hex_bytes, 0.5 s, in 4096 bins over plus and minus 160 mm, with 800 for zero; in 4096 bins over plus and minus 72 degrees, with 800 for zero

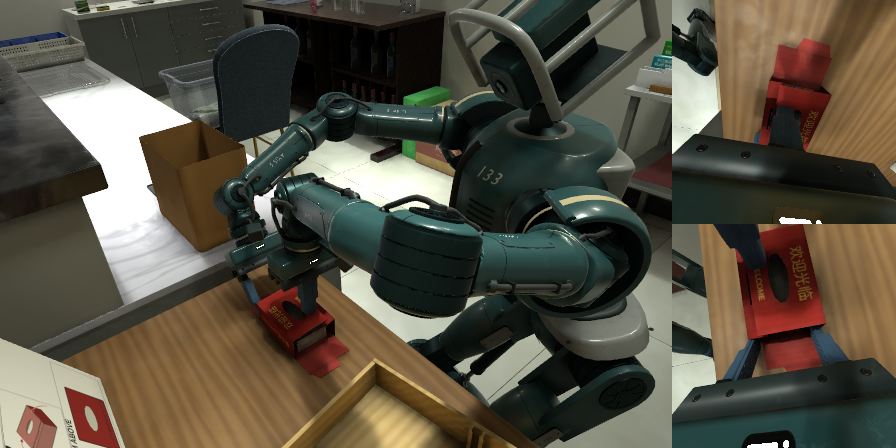R -137 584 659, 36 81 -46, -79 0 -61, 70. L -76 539 594, -3 100 -1, -80 -3 -61, 0. Base. Camera 600, -3 54 84, 100 6 0

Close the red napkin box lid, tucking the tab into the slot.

8008008008008008005C67FA80D7A3800800800FFF800800800
